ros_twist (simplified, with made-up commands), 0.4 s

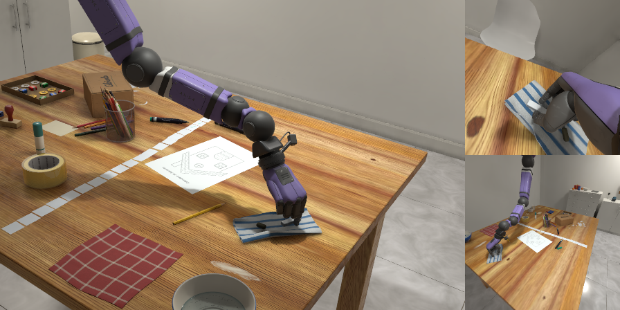R 301 528 19, -5 11 -99, 92 40 0, 4, tips 15 29 122, 16 64 122, 7 33 71, -8 29 65, -17 31 57. Base. Camera 1312 202 727, -87 15 -46, 14 99 6

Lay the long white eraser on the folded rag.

twist: {linear: {x: 0.000, y: 0.000, z: 0.005}, angular: {x: 0.00, y: 0.00, z: 0.00}}
gripper: {position: 0.010}
thumb: {thumb_x: 0.000, thumb_y: 0.005, thumb_z: 0.000}
index: {index_x: 0.000, index_y: 0.000, index_z: 0.000}
middle: {middle_x: 0.000, middle_y: 0.002, middle_z: 0.018}
ring: {ring_x: -0.002, ring_y: 0.005, ring_z: 0.016}
little: {little_x: -0.001, little_y: 0.000, little_z: 0.018}
cmd_vel: {linear: {x: 0.000, y: 0.000}, angular: {z: 0.000}}
